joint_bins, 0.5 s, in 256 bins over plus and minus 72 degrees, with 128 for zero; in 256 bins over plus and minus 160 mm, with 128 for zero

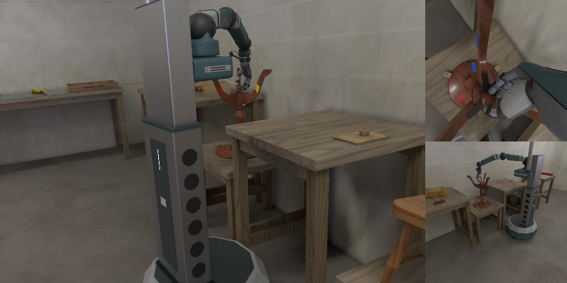R joints -38 74 40 65 36, 564 428 950, -59 -1 -80, 80 2 -59, 22, tips 15 29 124, 24 64 125, 7 69 125. Torso joints 754. Base. Camera -637 -1131 1154, 52 81 -26, 83 -55 -6

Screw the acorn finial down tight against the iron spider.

128 111 162 111 235 20 128 128 128 128 128 128 128 128 128 128 128 128 128
